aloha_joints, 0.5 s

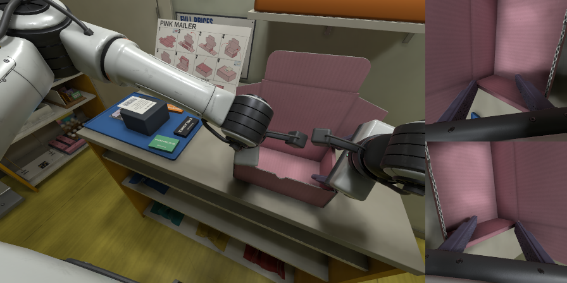R joints 77 47 -74 132 -132 98 8, 485 -182 874, 62 -7 -78, 73 -33 60, 84. L joints 107 18 -108 114 -121 74 -160, 514 15 861, 63 -6 -77, -77 -12 -62, 85. Torso joints 245. Base. Head 16 45. Camera 148 22 1216, 68 20 -71, 28 -96 0
[1.866, 0.308, -1.890, 1.983, -2.113, 1.293, -2.795, 0.66, 1.345, 0.821, -1.298, 2.301, -2.296, 1.706, 0.134, 0.66, 0.245, 0.000, 0.000, 0.000, 0.281, 0.786]

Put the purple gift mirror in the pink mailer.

[1.878, 0.575, -1.679, 2.059, -1.927, 1.283, -2.409, 0.85, 1.446, 1.039, -1.039, 2.334, -1.772, 1.670, -0.177, 0.39, 0.245, 0.000, 0.000, 0.000, 0.278, 0.786]
